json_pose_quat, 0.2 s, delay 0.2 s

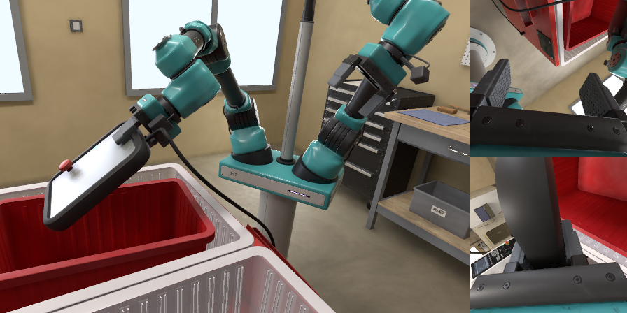R 826 -86 364, 65 -44 -62, -51 36 -78, 34. L 558 292 486, 33 -47 -82, 48 -66 57, 94. Camera 1297 385 618, -83 -40 -38, -46 88 8
{"right": {"position": [0.826, -0.086, 0.364], "rotation": [0.207, -0.417, 0.799, -0.382], "gripper": 0.034}, "left": {"position": [0.558, 0.292, 0.486], "rotation": [0.287, 0.907, 0.294, 0.089], "gripper": 0.094}}

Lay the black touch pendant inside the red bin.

{"right": {"position": [0.827, -0.087, 0.358], "rotation": [0.216, -0.408, 0.795, -0.394], "gripper": 0.000}}
